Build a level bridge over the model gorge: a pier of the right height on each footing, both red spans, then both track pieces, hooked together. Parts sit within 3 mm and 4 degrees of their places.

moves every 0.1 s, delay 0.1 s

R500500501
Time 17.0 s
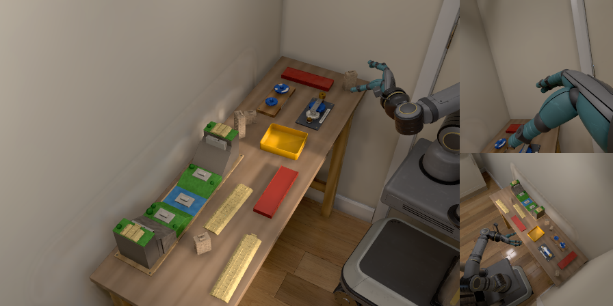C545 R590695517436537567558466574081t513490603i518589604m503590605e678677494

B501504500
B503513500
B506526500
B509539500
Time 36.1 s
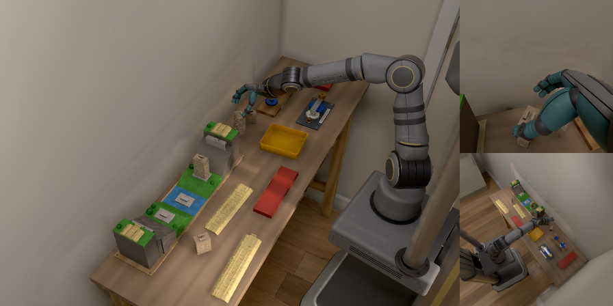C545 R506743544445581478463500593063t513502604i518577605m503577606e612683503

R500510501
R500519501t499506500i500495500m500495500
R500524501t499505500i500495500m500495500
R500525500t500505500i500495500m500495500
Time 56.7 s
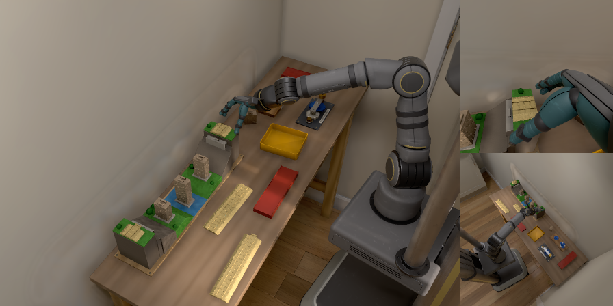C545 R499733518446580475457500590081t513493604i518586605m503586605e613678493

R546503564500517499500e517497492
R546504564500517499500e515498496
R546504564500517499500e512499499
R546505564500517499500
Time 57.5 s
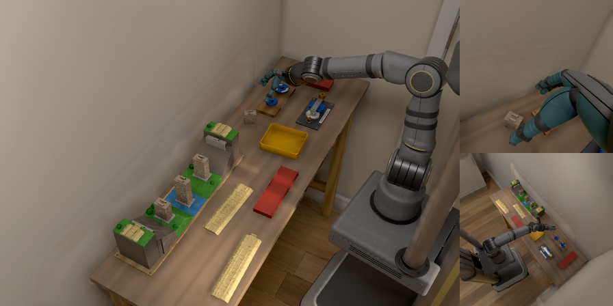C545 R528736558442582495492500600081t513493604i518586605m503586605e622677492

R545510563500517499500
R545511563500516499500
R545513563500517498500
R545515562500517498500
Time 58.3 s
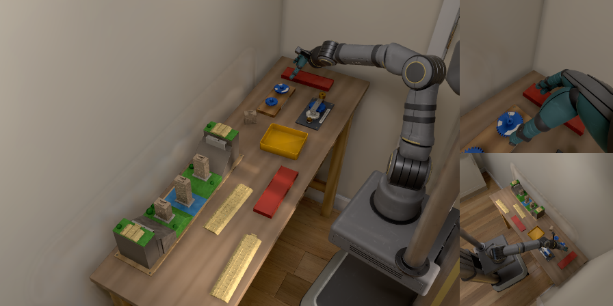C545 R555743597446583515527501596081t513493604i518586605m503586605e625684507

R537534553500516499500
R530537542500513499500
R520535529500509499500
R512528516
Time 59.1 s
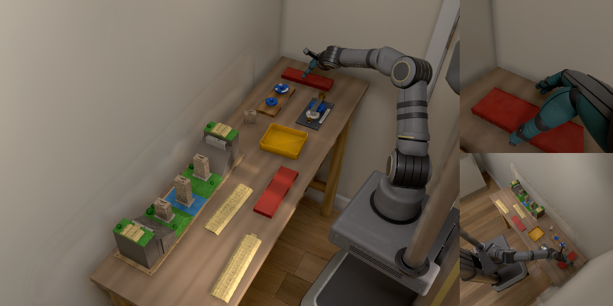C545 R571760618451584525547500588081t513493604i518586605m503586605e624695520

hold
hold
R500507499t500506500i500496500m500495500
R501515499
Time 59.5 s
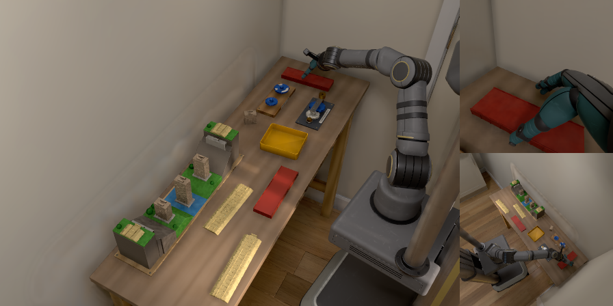C545 R571760618451583526547500588080t513493604i518586605m503585605e623695520

R501522499i500496500m500495500
R500524499500501500500t500504500i500496500m500495500
R500518499t500505500i500495500m500495500
Rt500505500i500496500m500495500
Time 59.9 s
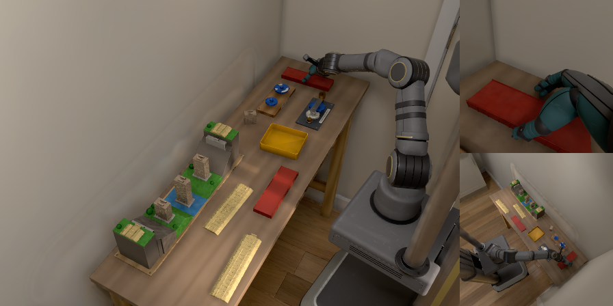C545 R571766618452583526547500588066t513500605i517580606m503578605e622696521

Rt500505500i500496500m500495500
Rt500505500i500496500m500495500
Rt500505500i500496500m500495500
Rt499500500i500496500m500500499
Ri500496500
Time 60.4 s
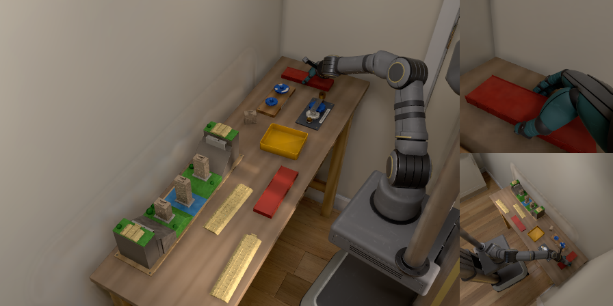C545 R571768618452583526548500588056t513505604i517574605m503573605e621697522

R500499500t500503500i500499500m500499500
R500492500t501509500i500497500m500497500
R500485500t501514499i500494500m500495500
R500478500t501514500i500493500
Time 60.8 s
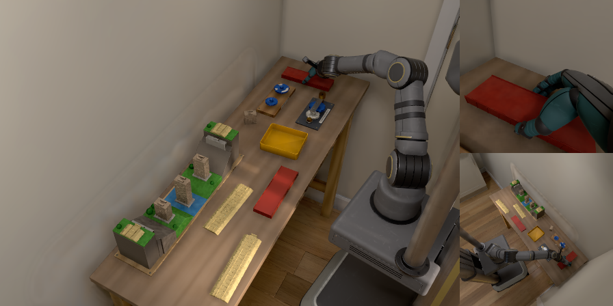C545 R571767618452583526548500588055t513506604i517573605m503573605e622696521

R500476500i500492500m500494500
R500481500t500513499
hold
hold
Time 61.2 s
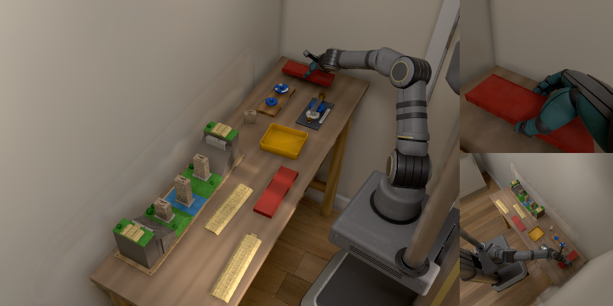C545 R571761618452583526548500588054t513507605i518572605m503573605e623695520

hold
R499499500
hold
R499498500500499500500
R498491497500497500500
R495483493500494500500
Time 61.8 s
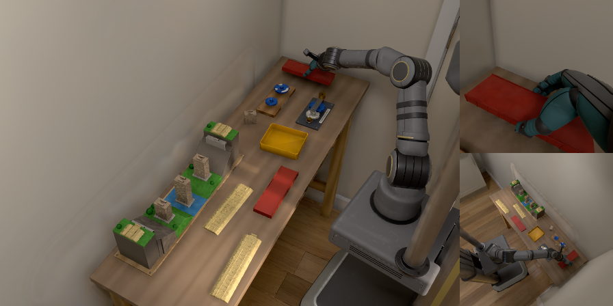C545 R571760618452583526548500588054t513507604i518572605m503573606e623694520

R486473481500490500500
R477467469500486500500
R467466457500482500500
R461469449500480500500
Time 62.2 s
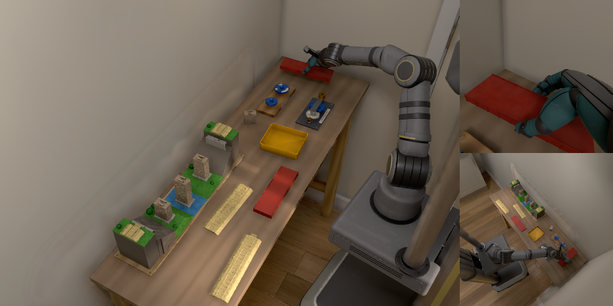C545 R568754613449583522540500592054t513507604i518572605m503573606e625691516

R457473444499478500500
R456476441499478500500
R455479440499478500500
R454481439500478500500
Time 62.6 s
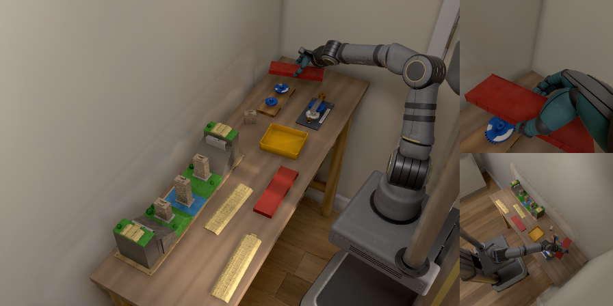C545 R555745597446583510519500598054t513507604i518572605m503573606e627686509

R454483439500478500500
R453485439500478500500e502495490
R453486439499478500500e501497494
R453486439499478500500
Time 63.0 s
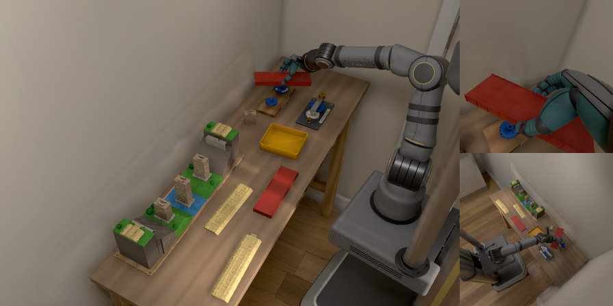C545 R541739577445584498496500600054t513507604i518572605m503573606e629683504

R453487438499478500500
R454488439499478500500
R453489438499478501500
R453490439499478501500e488505511
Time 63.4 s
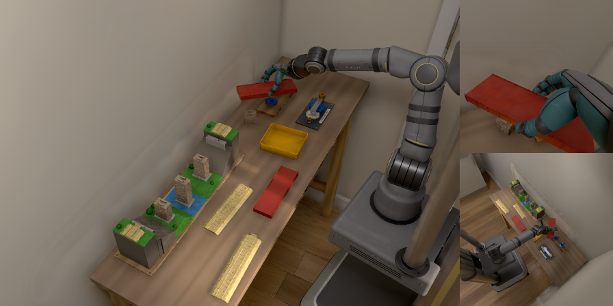C545 R526735558447584485473500596054t513507604i518572605m503573606e628683504

R453491438500478500500
R453491438500478500500t502513499m500494499
R453493438500478500500
R452494439499478500500
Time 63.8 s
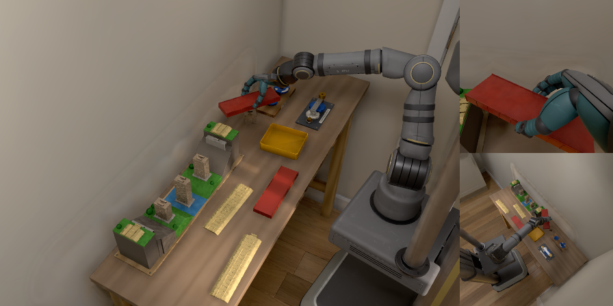C545 R512732538452584473451501587053t513507604i518572605m503573606e623684507

R452496438499478500500e465513514
R452497438499478500500
R453499437500478500500
R453501438500478500500t499513499
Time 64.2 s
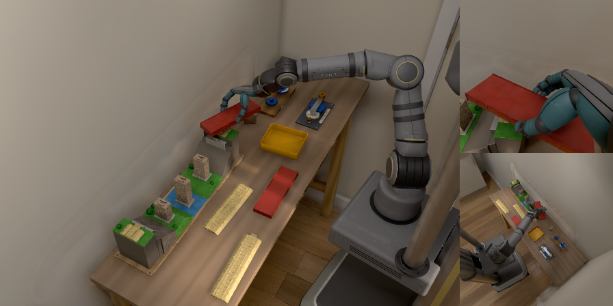C545 R497731519460584462432501574053t514507605i518572605m503572605e613688512

R454505440500479501500
R457508444500481501500
R465512454500486501500
R475514467500491500500
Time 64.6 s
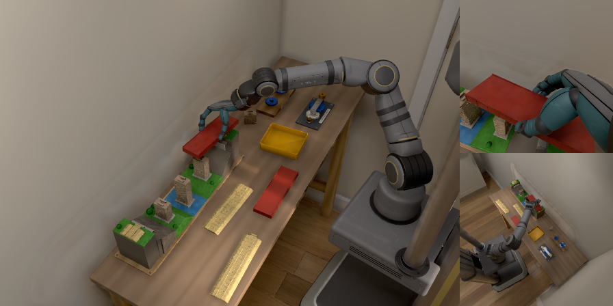C545 R483732500470584454417501556053t513507604i518572605m503572605e598695515

R486511480
hold
R498502497
hold
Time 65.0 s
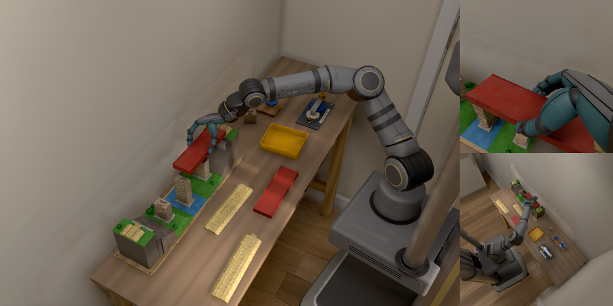C545 R476735492474584452413501550053t513507604i518572605m503572605e591699514

hold
hold
R500500502499500501500
R499501503499500502500
R499504503
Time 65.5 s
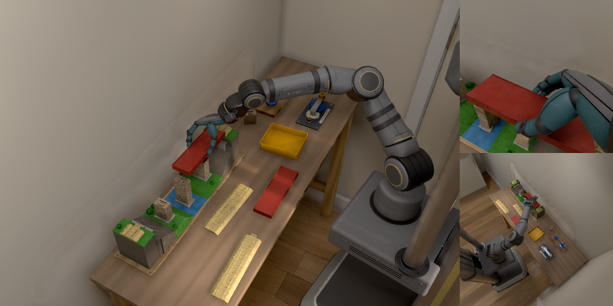C545 R476736491473583452413501550053t513507604i518572605m503572605e590699514

R500507502
R500508501e500499499
R501509501
R501508501
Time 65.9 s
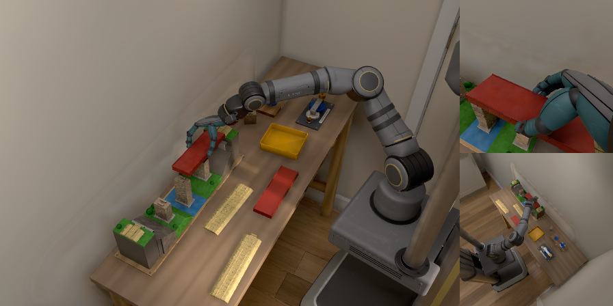C545 R476738492472583451413500550053t513507604i518572605m503572605e591699514

R501507501499500500500
R501506501500500500500
R500507501502500499500
R500507500503500498500
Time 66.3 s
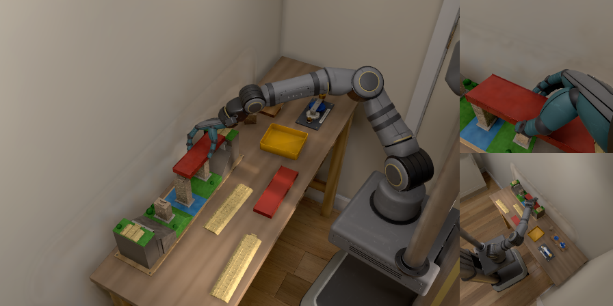C545 R476740492472583451413500550053t513507604i518572605m503572605e591699514

R500506500503500498500
R500505500
R500504500502500499500
hold
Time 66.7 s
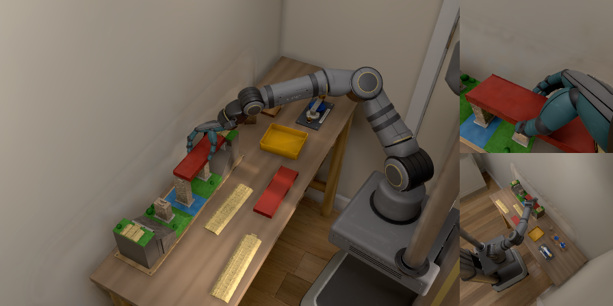C545 R476742492474585453413500550053t513507604i518572605m503572605e590699514

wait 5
R501501500
hold
hold
hold
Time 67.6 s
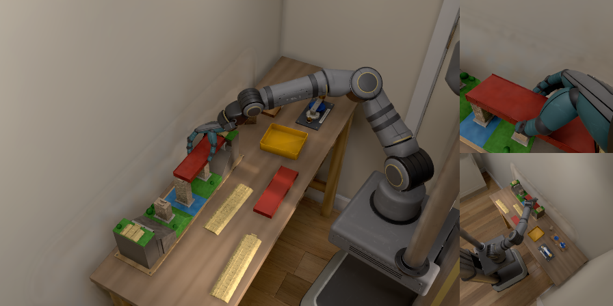C545 R476743492474585454413500550053t513507604i518572605m503573605e590699513

hold
Rt500510500i500494500m501495499
Rt500503500i500498500m500498500
Rt500499500i500501500m500501500
Rt500499500
Rt500498500i500502500m500502500
Rt500498500i500503500m500503500
Rt500494500i500506500m500506500
Rt500493500i500506500m500507500
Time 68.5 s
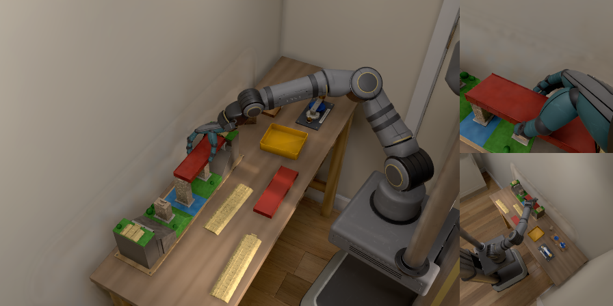C545 R476743492474585454413500550059t513504604i518575605m503575605e590699513

R500499501
Rt499498500i500502500m500502500
R500498501
R500493501
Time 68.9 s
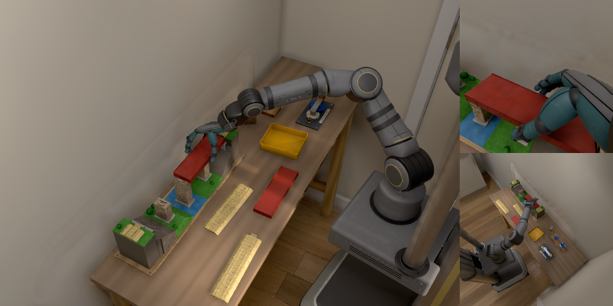C545 R476743492474585454413500550072t513497604i518581605m503582605e590699513

R501486500
R504475500
R508466499
R518462498
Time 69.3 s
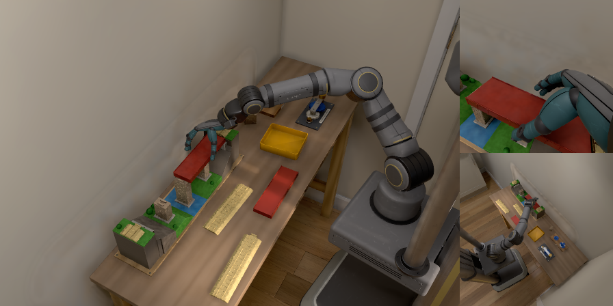C545 R476740492474585454413500550072t513497605i518582605m503582605e590699513

R525464498
R527470497
R523478498
R515487498
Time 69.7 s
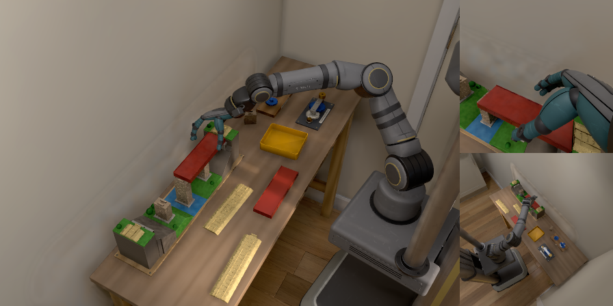C545 R482729491474585454413500550072t513497605i518582605m503582605e596694512

hold
R503497500
hold
hold
